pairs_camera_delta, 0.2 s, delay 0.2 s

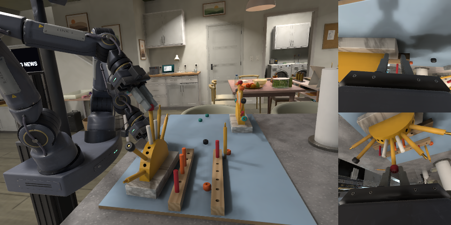R -56 -22 606, 60 78 -15, 54 -26 80, 20. L -26 125 757, 69 70 -19, 47 -23 85, 30. Base. Camera 361, -7 -97 -25

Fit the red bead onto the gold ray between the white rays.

R: position x=+3 y=+1 z=-2 rotation rx=+0.3 ry=-0.2 rz=+0.5 grip=-20 | L: position x=+2 y=+15 z=+6 rotation rx=+2.0 ry=-0.4 rz=+1.1 | base forward=+0 left=+0 turn_left=+0.0
